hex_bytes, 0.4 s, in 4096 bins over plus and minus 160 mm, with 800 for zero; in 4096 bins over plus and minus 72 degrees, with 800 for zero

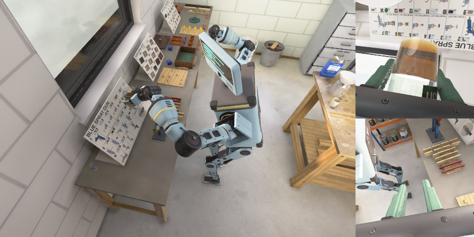R 233 914 1301, -24 67 -70, -95 -1 32, 30. L -267 808 764, -69 60 39, -49 0 -87, 74. Base. Camera 2079, 0 79 61, 100 -1 0

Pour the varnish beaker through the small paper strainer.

800800800800800800BA49B396475A800800800604800800800
